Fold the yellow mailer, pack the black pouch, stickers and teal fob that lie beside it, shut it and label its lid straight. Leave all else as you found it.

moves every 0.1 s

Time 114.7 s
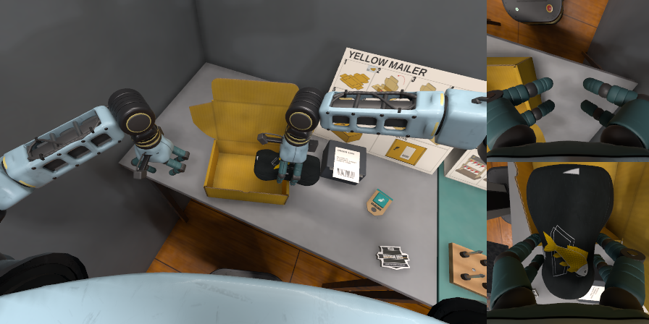C559 R528635329500600498514502599076t519455631i519547631m481547631r481454631e592552292 L446631325500600500401499512036t519526610i519474610m481474611r481526611e389579274 E506559

R426502513501497501500
R433502512
R443502510501498501500
R461501507e461505508
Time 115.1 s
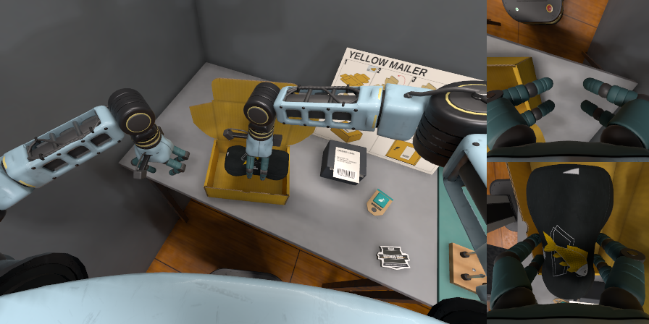C559 R508635333500600498511502599076t519455631i519547631m481547631r481454631e574556299 L446631325500600500401500512036t519526610i519474610m481474611r481526611e389579274 E506559

R478501503
hold
hold
hold
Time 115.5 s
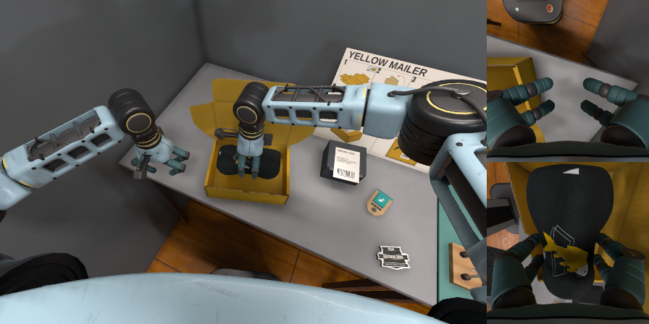C559 R504636333499600498511502599076t519455631i519547631m481547631r481454631e568556300 L446631325500600500401500512036t519526610i519474610m481474611r481526611e389579274 E506559

hold
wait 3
R502499498
hold
hold
